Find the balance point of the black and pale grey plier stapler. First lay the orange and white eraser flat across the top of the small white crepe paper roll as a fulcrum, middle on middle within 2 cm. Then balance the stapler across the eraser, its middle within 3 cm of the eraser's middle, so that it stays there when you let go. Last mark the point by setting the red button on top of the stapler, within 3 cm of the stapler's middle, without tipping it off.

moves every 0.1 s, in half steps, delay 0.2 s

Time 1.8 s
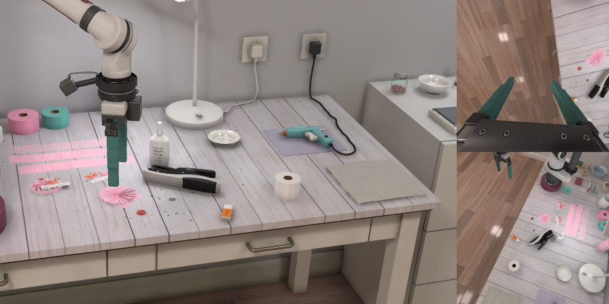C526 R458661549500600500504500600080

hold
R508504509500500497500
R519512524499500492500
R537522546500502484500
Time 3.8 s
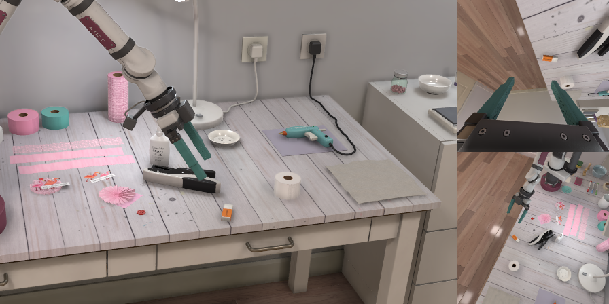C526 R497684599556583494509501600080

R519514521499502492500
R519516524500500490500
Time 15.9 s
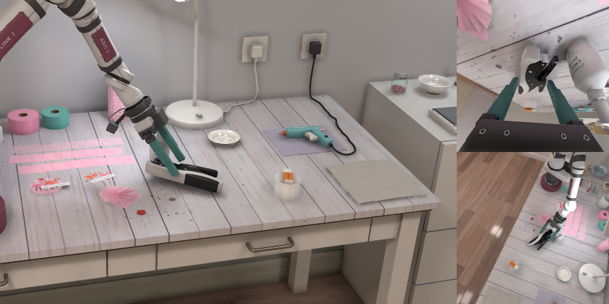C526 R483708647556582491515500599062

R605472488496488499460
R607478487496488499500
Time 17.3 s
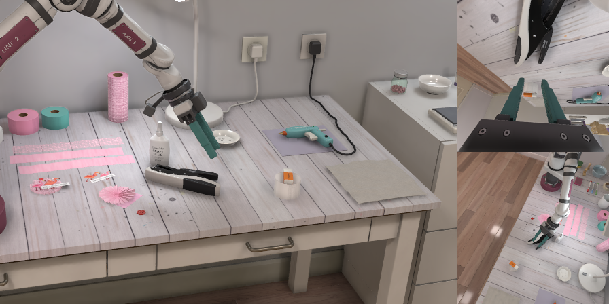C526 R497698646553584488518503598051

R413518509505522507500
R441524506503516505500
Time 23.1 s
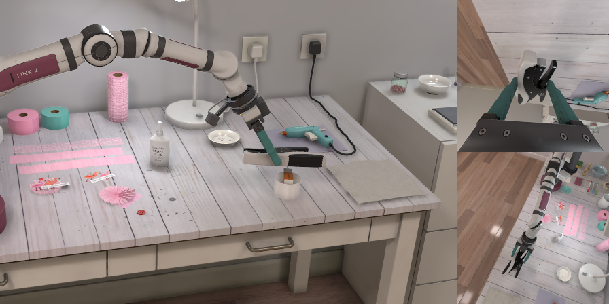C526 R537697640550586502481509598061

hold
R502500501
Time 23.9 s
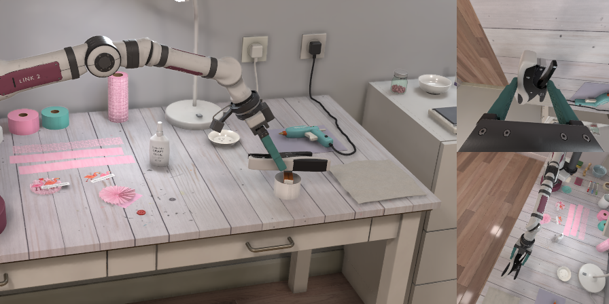C526 R539701639552585503481509598061

R500512500
R500506500
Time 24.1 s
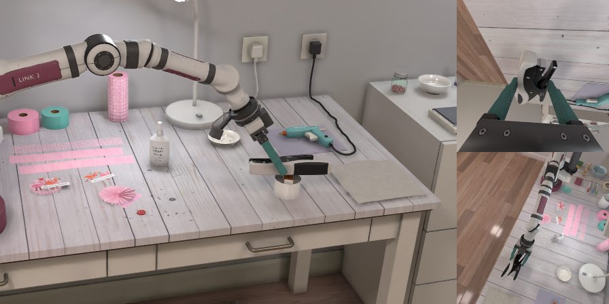C526 R540703640555584504481508598061

R500502500
hold
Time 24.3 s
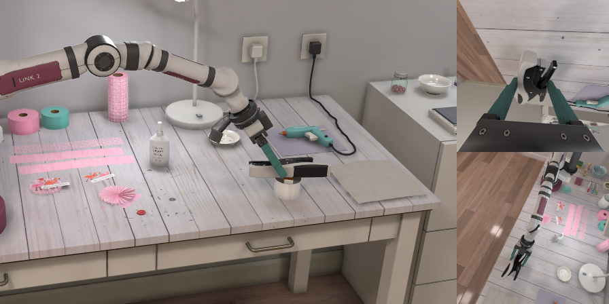C526 R540705640555583504481508598061

hold
R500502500500500500518
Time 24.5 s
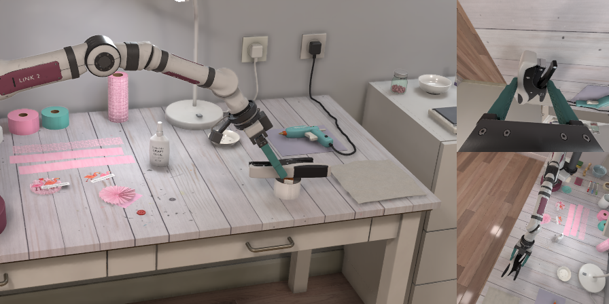C526 R540705640555583504481509598061

hold
hold
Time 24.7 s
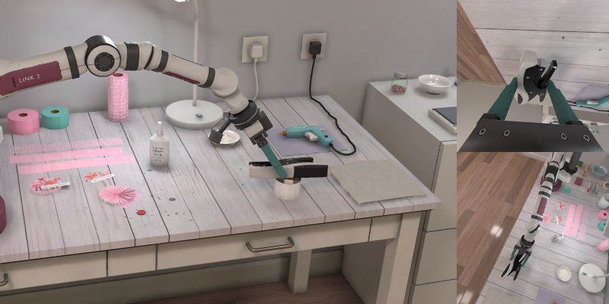C526 R540705640555583504481509598061

hold
hold
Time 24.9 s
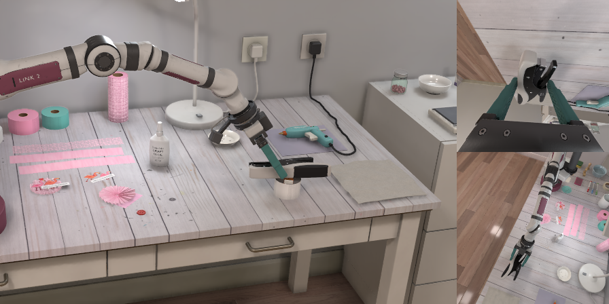C526 R540705640555583504481509598070

hold
hold
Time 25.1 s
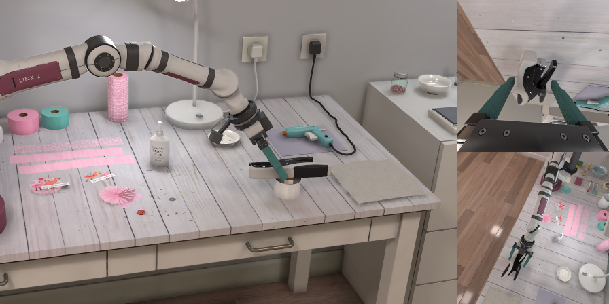C526 R540705640555583504481509598079

hold
R497490500
R494478501
R493462502
R489452501
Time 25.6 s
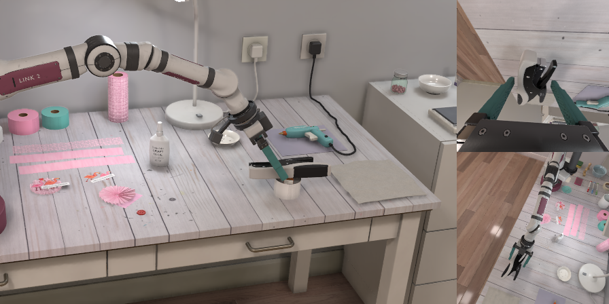C526 R540704640555583504481509598079

R475452495500508500500
R462460490500516500500
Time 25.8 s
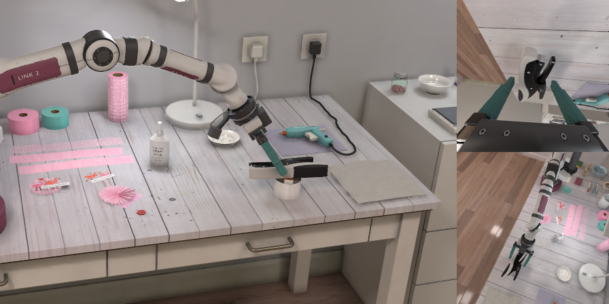C526 R539701640556583504481509598079

R451476483501526498500
R445492478501530498500
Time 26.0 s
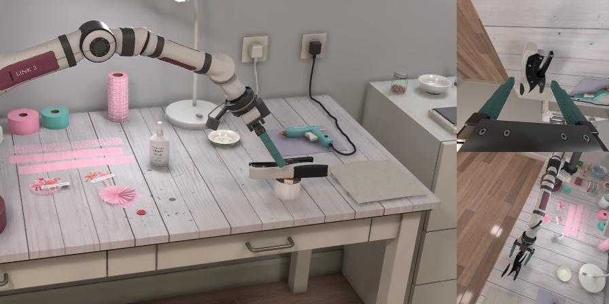C526 R537696639556583503483508598079

R439502476503534497500
R438506475503536497460
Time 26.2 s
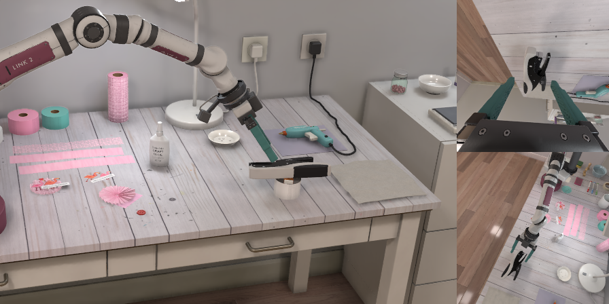C526 R532693638556583498491508599079

R435510475501538498460
R432512473501538498460
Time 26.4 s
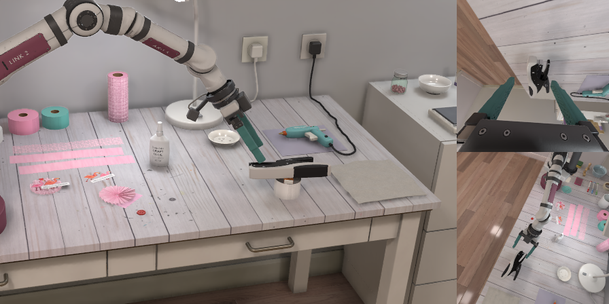C526 R527693635557582493502507600079

R430514471501540498470
R430514471500542497500
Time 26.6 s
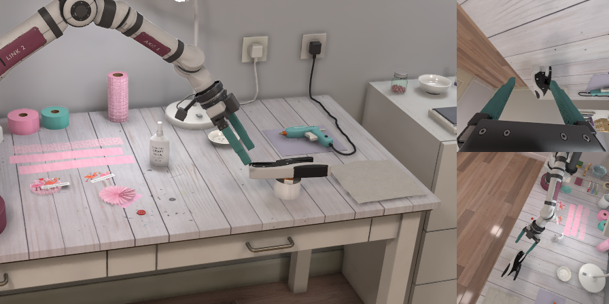C526 R520693633557581486515506599068

R430514471500542497500
R428514472500540497500
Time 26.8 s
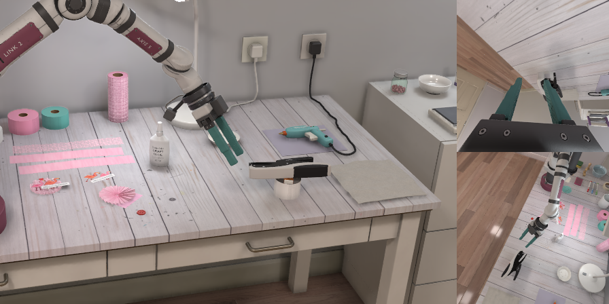C526 R511695629555581477532505595039

R428514472500540497500
R428514472500540497500
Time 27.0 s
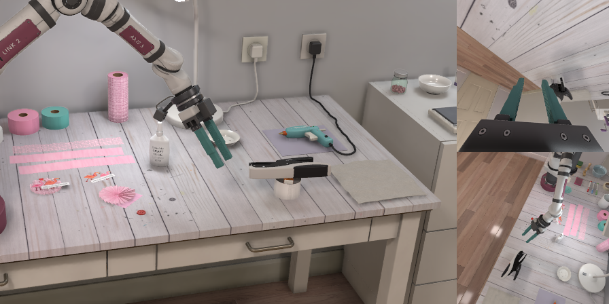C526 R506696627553580472542504591038

R428514472500542497500
R428514472498542496500
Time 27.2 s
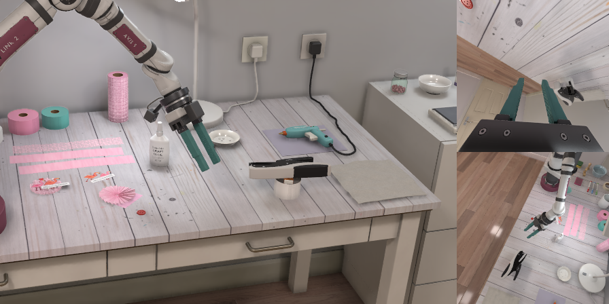C526 R498697624550579465554503584038

R426514473498542496500
R426516473497540497500
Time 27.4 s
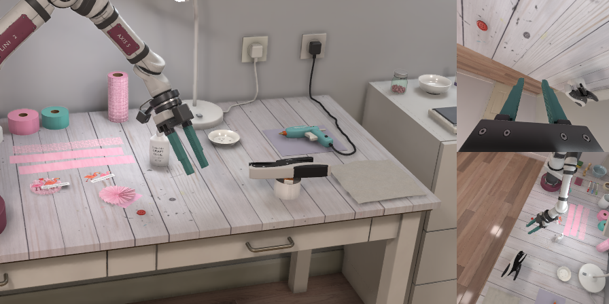C526 R491698622545579458565502576038

R426518473497540497500
R428520472497540497500
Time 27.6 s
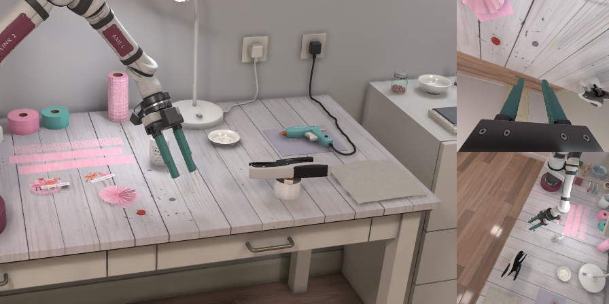C526 R482700618539577450578501563038

R429522473498540499500
R436524474498536499500
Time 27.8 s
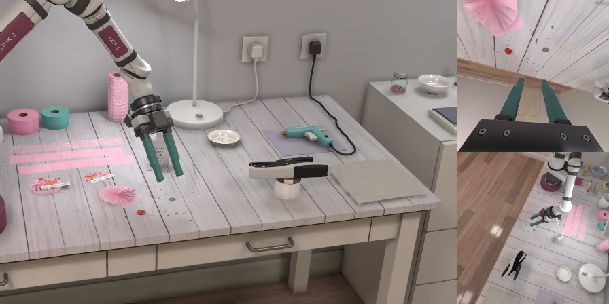C526 R476701616534577446584501555038

R455526479498526499500
R476526485498514499500
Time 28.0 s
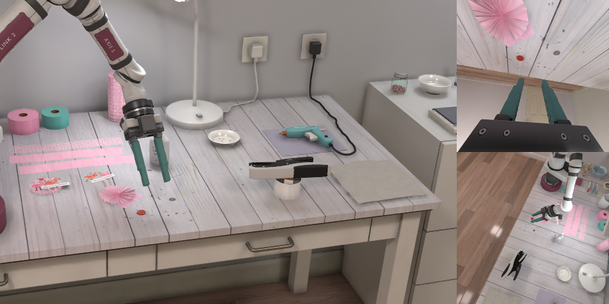C526 R469703613528576441590500543038

R489522494499506502500
R497514497
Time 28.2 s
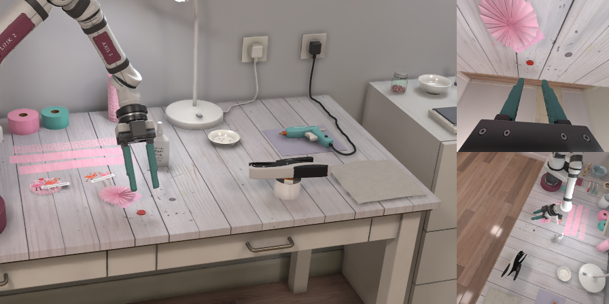C526 R464707611522575438595499532038

hold
hold
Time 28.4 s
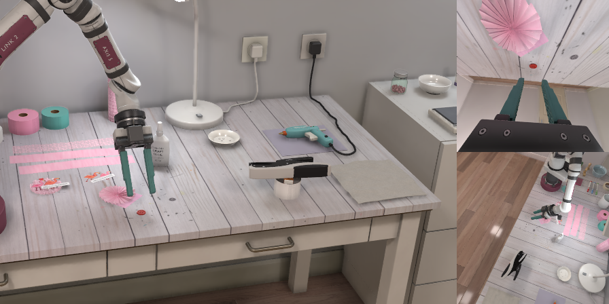C526 R463708610521575437595500531038

hold
R501518496
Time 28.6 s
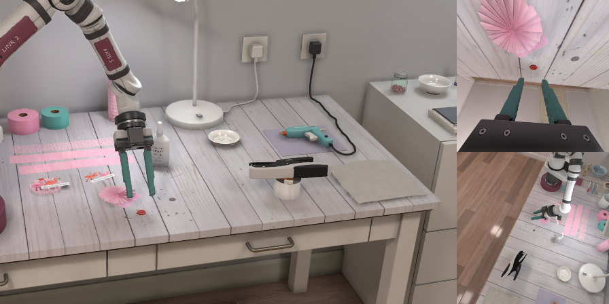C526 R463709610520575437595500531038

R502534491
R502540491
R502534491
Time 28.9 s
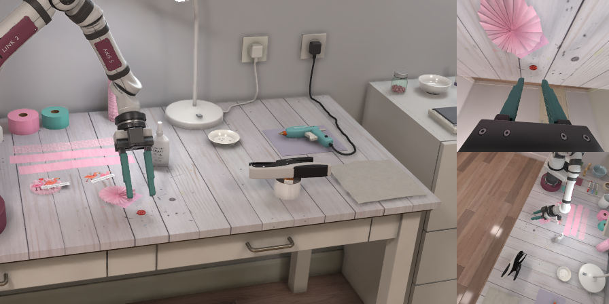C526 R463710610520575437595500531038

R502522494
R501512498
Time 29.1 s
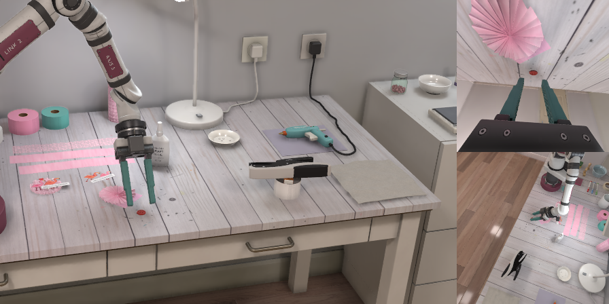C526 R463715609520575437595500531038

R500504500
hold
